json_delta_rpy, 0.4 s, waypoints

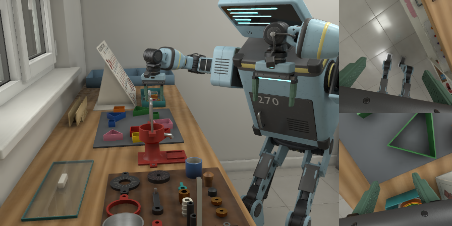R 211 -603 919, 0 -1 -100, 56 -83 1, 64. L 421 99 1051, 0 0 -100, 0 -100 0, 110. Base. Camera 1476 542 1328, -74 -61 -28, -63 77 -2

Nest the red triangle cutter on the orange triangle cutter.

{"right": {"position": {"x": 106.5, "y": 103.6, "z": 0.8}, "rotation": {"roll": 0.2, "pitch": -0.4, "yaw": -7.3}}, "left": {"position": {"x": 0.1, "y": 0.1, "z": 0.0}}, "base": {"forward": 0.1, "left": -0.1, "turn_left": 0.0}}
